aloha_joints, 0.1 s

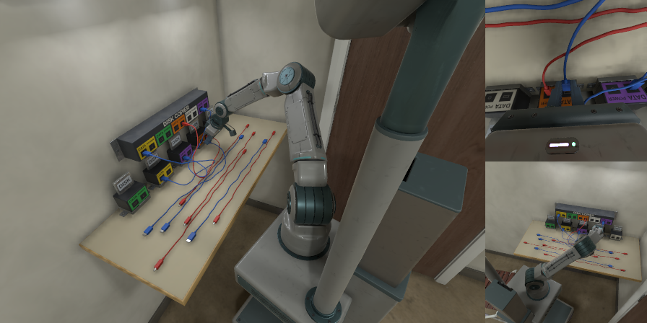R joints 54 48 48 94 -35 27 -11, 679 -172 47, 49 13 -86, -26 97 0, 16. Torso joints 472. Base. Camera -93 442 676, 52 -58 -62, -77 -64 -4
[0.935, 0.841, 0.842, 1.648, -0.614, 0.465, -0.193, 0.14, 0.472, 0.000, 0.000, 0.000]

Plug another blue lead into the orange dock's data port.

[0.916, 0.850, 0.835, 1.626, -0.615, 0.472, -0.189, 0.00, 0.472, 0.000, 0.000, 0.000]
